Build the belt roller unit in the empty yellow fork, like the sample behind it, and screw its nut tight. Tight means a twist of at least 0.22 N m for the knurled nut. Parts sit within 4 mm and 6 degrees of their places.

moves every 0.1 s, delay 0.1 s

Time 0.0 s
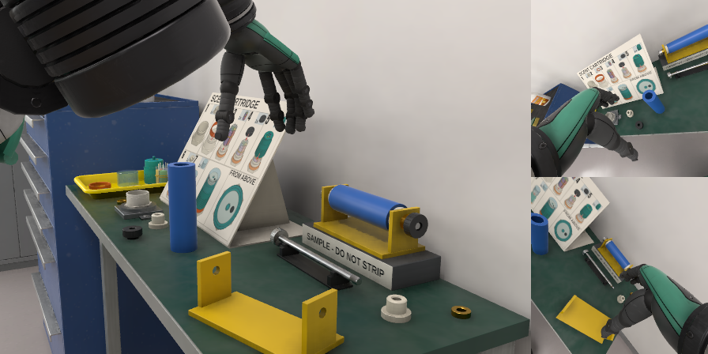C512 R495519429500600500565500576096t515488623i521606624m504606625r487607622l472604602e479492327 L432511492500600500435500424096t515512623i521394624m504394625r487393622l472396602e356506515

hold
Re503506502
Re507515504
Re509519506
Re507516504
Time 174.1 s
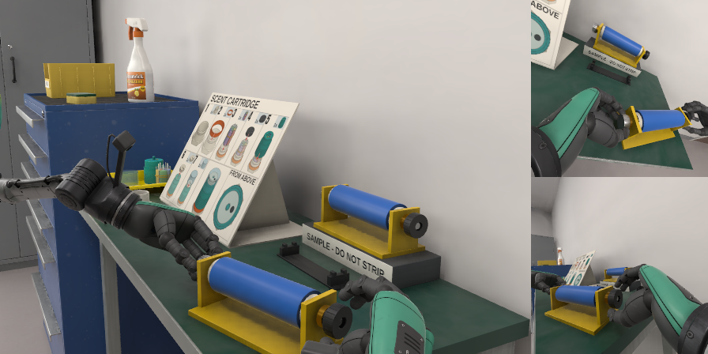C512 R520570396464535587547427549044t515517624i524576626m506576626r490540565l479539559e446567331 L475570441556549433431483430024t515475624i522436626m504436625r488442622l473440609e360556501

R498503502519499482500
hold
R499499502503498498500
hold
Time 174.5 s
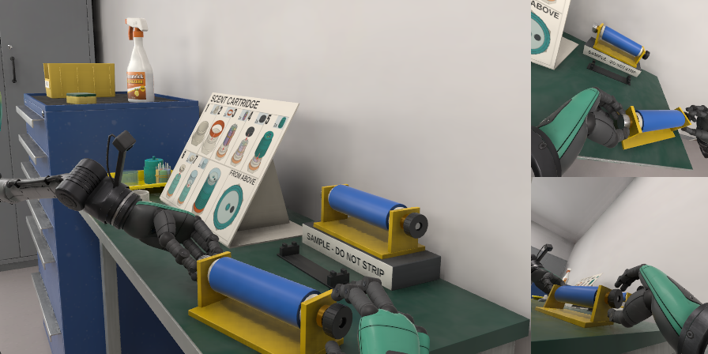C512 R519571397472518594525406525044t515517624i524576626m506576626r490540566l479539559e449571343 L475570441556549433431483430024t515475624i522436626m504436625r488442622l473440609e360556501

Lt503472490i498522491
hold
Rt500505500i500494500m500494500
R500500500499500500500
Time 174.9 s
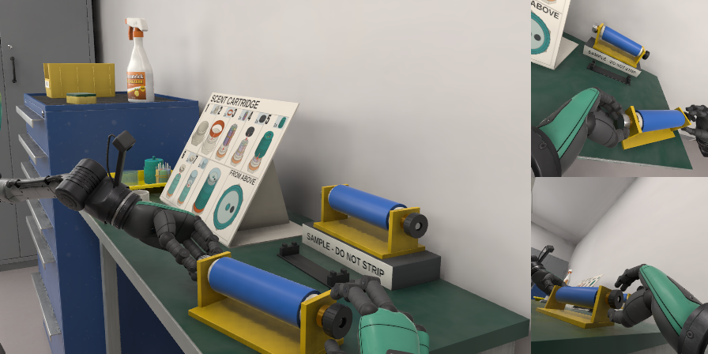C512 R519570397471517594524406524044t515517624i524576626m506576626r490540566l479539559e450571343 L475570441556549433431483430024t515475624i521436626m504436625r488442622l473440609e360556501

Rt500505500i500494500m500494500
Rt500505500i500494500m500494500
Rt500499500i500494500m500497500
R499499500499500501500t500506499i500496499m500497499
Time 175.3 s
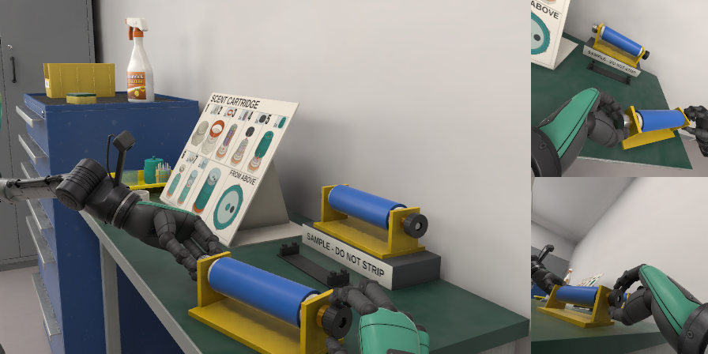C512 R519570397471518594524406525033t515522625i524569626m506570626r490540566l479539559e450570343 L475570441556549433431483430024t515475624i520436626m504436625r488442622l473440609e360555501

R499499500495500505500t501517495i499492497m500492496r500500498l500500498
R500499501488500512500t503529491i498488495m499487494r500500497l501500497
R501497501479500520500t503530490i498486495m499486494
R502496501470500529500i498485496m499485495r500500497l501501497
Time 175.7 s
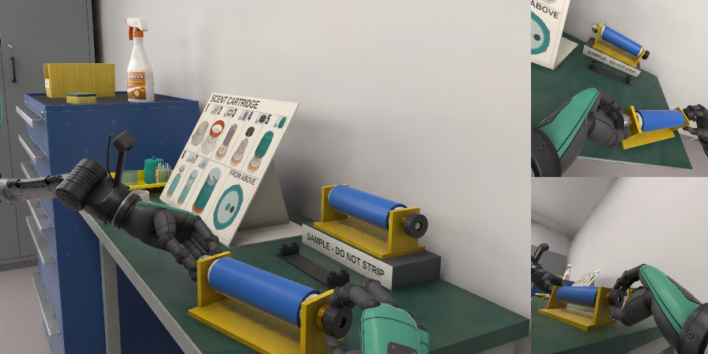C512 R519570397468525591534413536030t515524624i524568625m506569625r490540564l479539557e448570340 L475570441556549433431483430024t516474624i520435626m504436625r488442622l473440609e360555501

R503496502464501535500r500500497e501468450 Lt501472491i500522492
R503496503462501538500l500500498e513455450
R503497503461501538500r500500497l500500498e526445459
R504498504461501537500
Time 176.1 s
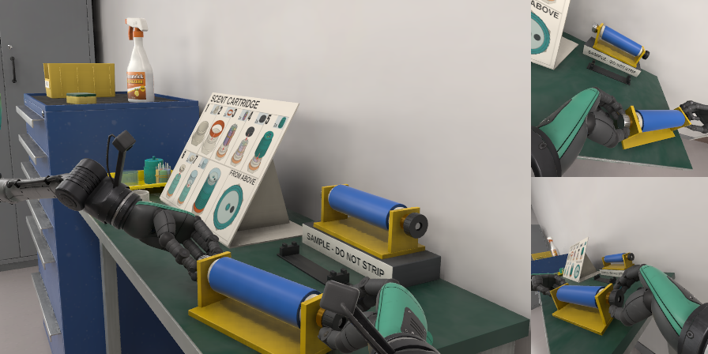C512 R519570398450546573565465567030t515524624i524568625m506569625r490540561l479540555e449559322 L475570441556549433431483430024t515474624i521436626m504436625r488442622l473440609e360556501

R504499504464500534500r500501497l500501498
R503500504471500528500
R502500503475500524500e533456506
R502501502477500522500t504529490r500501499l500501499
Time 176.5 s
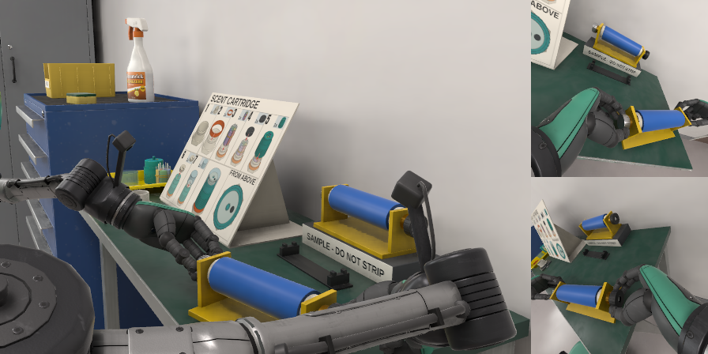C512 R520570398428548550567528569030t515523624i524567625m506569625r490541558l479541552e464537316 L475570441556549433431483430024t515475624i521436626m504436625r488442622l473440609e360556501

R502501501478501521500e524486519
R502501501479501520500
R502501502479500519500r499501499l500501499
R502502502479499520500
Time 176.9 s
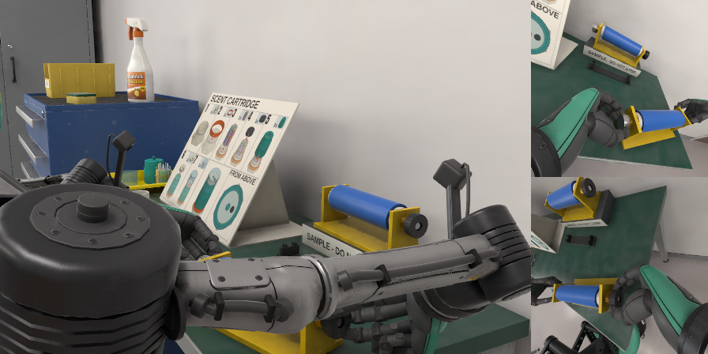C512 R520570398415537538553565554030t516524624i524568625m506569626r490542557l478542552e474530323 L475570441556549433431483430024t515475624i521436626m504436625r488442622l473440609e360556501

R502502502479499520500
R501501501483500517500
R501500501490500509500
hold
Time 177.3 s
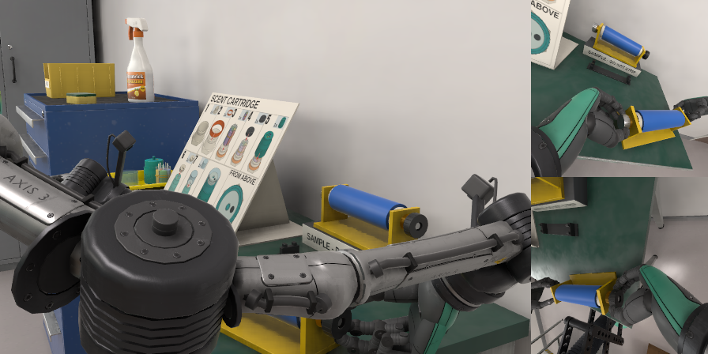C512 R520570399407524530533588534029t516524624i524568625m506569626r490542556l478542551e481534337 L475570441556549433431483430024t515475624i521436626m504436625r488442622l473440609e360556501

hold
R500499500502499498500t502523493i498488496m500487495
R500498500505499495500t501509498i499495499m500495498
R499497499512500488500t500499500i500501500m500501500
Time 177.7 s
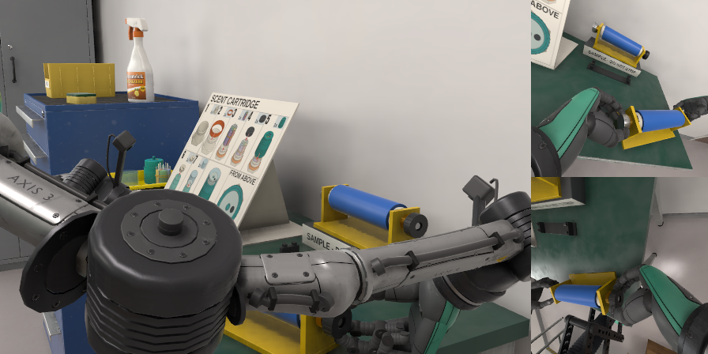C512 R520570399407524529534587535030t516524624i524568625m506569626r490542556l478542551e481535338 L475570441556549433431483430024t515475624i521436626m504436625r488442622l473440609e360556501

R498497498518500483500t500499500i500501500
R498497498519500482500t500498500i500502500m500502500e485482465
R499498498517500483500t500498500i500502500m500502500
R499498499516501484500t499495500i500505500m500505500r500500501l500499501
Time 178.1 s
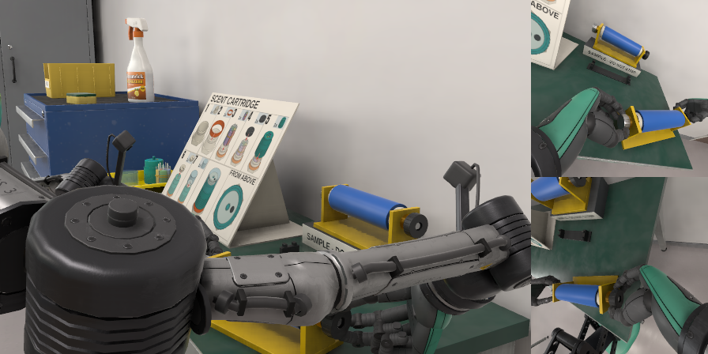C512 R520570398414537535551568553035t516521624i524571626m506572626r490542556l478542551e477531328 L475570441556549433431483430024t514475624i521436626m504436625r488442622l473440609e360556501

R498499499516501485500t499495500i500505500r500500503l501498503
R498499499516500485500t499497500m500503499r500499503l501498506e488489482
R498499499517500484500r500498507l500499503e480513484
R498499498519500482500t500501500l501498503
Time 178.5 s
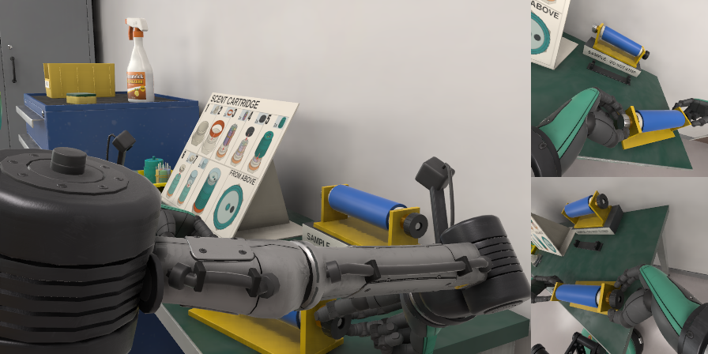C512 R520570399423546545563542565044t515517624i524576626m506576625r490542559l478540555e472523318 L475570441556549433431483430024t514475624i521436626m504436625r488442622l473440609e360556501

R498499496519500481500i499500500r500500504l501499503
R498498497522500479500r500500502l501499503
R497499497529500473500r500500502
R496501496535500467500l500500502
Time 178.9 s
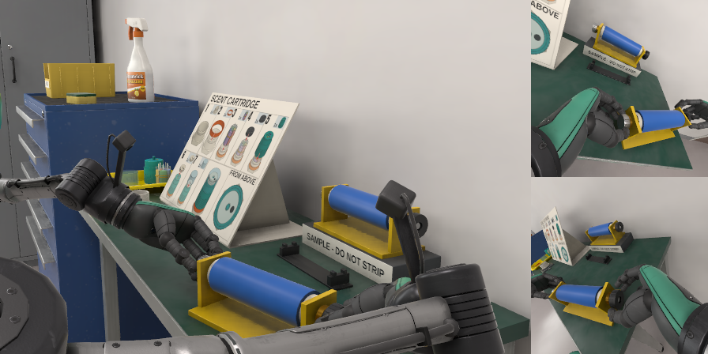C512 R520569398435550556569509572043t515518624i524576626m506576625r490541564l479539558e461537314 L475570441556549433431483430024t514475624i521436626m504436625r488442622l473440609e360556501

R496502496537500464500e466559527
R496503497538500464500e477551538
R497504498538499464500e490543546 Lt503471490
R497504500535499466500e502532549
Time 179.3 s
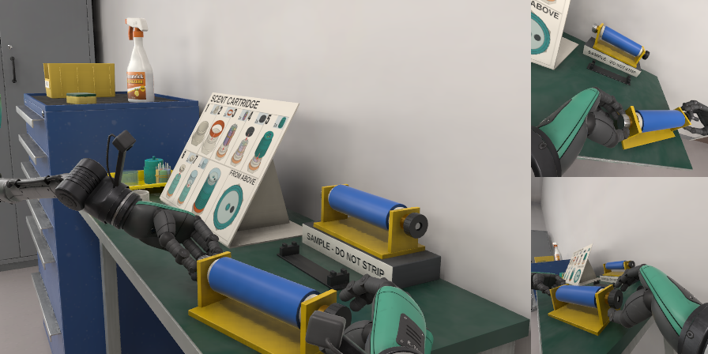C512 R519570397461539583554436555043t515518624i523576626m506576625r490540566l479539560e447560323 L475570441556549433431483430024t514475624i521436626m504436625r488442622l473440609e360556501

R498503501529499472500e510519542
R498501501521499480500
R498501501511499490500
R499500501504499496500
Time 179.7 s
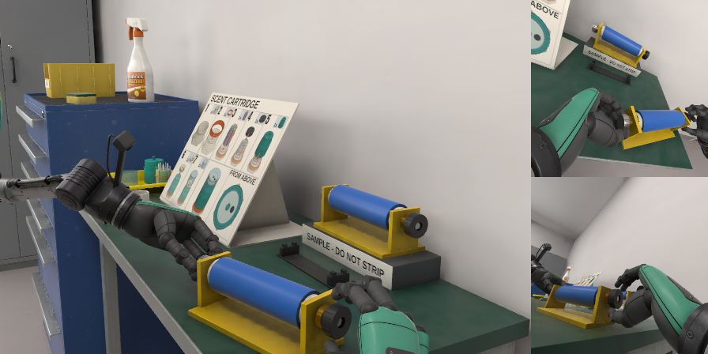C512 R519570397471520594527408528043t515518624i523576626m506576625r490540566l479539560e449570340 L475570441556549433431483430024t515475624i521436626m504436625r488442622l473440609e360556501

hold
hold
Rt500504500i500495499m500496500
R500499500499499501500
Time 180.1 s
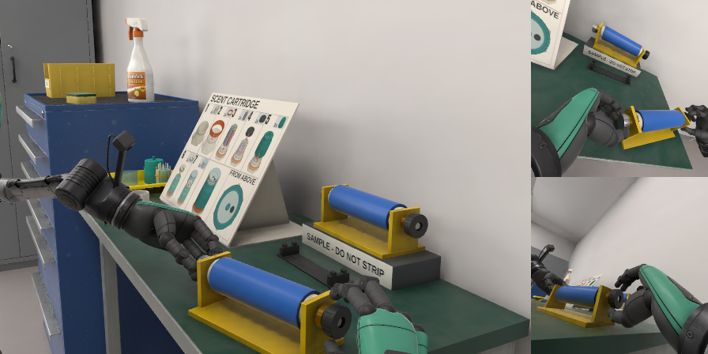C512 R519570397471517594523406524043t515518624i523576626m506576625r490540566l479539560e450570341 L475570441556549433431483430024t515475624i521436626m504436625r488442622l473440609e360556501

Rt500504500i500495500m500496500
R500499500499500501500t500504500i500496500m500496500
Rt500499500m500496500
R500499500499500502500i500496500m500496500
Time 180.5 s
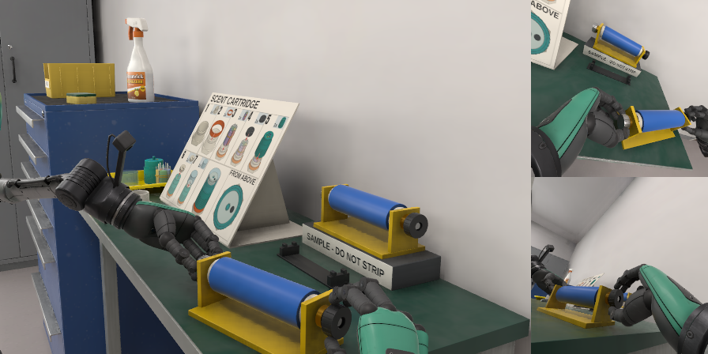C512 R519570397470518594524407526034t515521624i523570625m506571625r490540566l479539560e450570341 L475570441556549433431483430024t515475624i521436626m504436625r488442622l473440609e360556501

R500499501492500508500i500501500m500495500
R500498501484500516500t500508499i500499500m500498499l500500499
R501497501474500525500t501519496i499493498m500493497r500500498l500500498e490484462
R502496502466500533500t502529492i499487497m499488495r500500497l501500497
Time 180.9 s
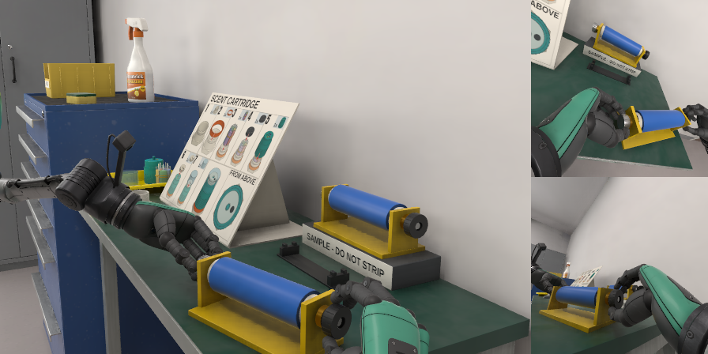C512 R519570397468525591534413536034t515520624i524569625m506569626r490540566l479539560e448569337 L475570441556549433431483430024t515475624i521436626m504436625r488442622l473440609e360555501

R503496503462501537500t503529491i498486496m499485494
R504496503462501537500i498485496m499484494r500500497l501501497e521447457
R504497504462501537500t503529491r500500497e533437467
R504498504462501536500l501501498
